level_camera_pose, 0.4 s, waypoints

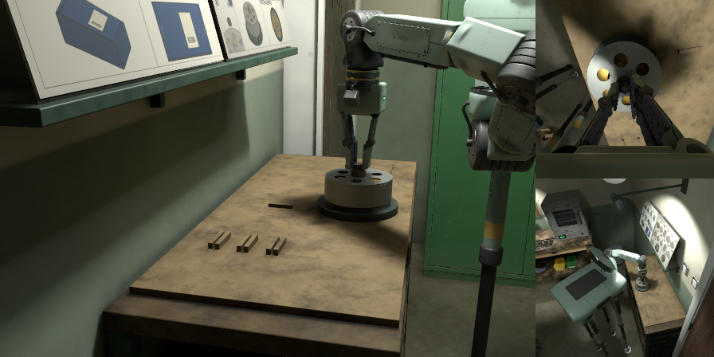R 177 269 1104, 0 100 -1, -91 0 41, 16. Camera 1244, 0 27 96, 100 1 0
R544567526500600499409500541016

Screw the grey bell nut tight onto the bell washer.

R544567526499600500446500584008
